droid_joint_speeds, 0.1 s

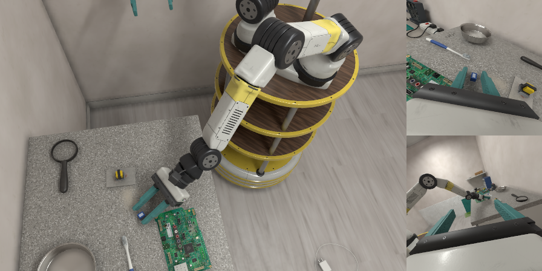R joints 95 24 20 117 55 95 38, 358 -418 241, 72 69 -7, 68 -72 -13, 110. L joints -24 62 -19 80 154 20 28, 890 -61 24, 81 -29 -52, -34 -94 0, 39. Camera 1054 195 953, -45 -24 -86, -55 83 6

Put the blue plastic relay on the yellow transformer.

[0.00, 0.00, 0.00, 0.00, 0.00, 0.00, 0.00, 0.00, 0.01, 0.02, 0.00, -0.02, -0.01, -0.01, 0.00, 0.92]
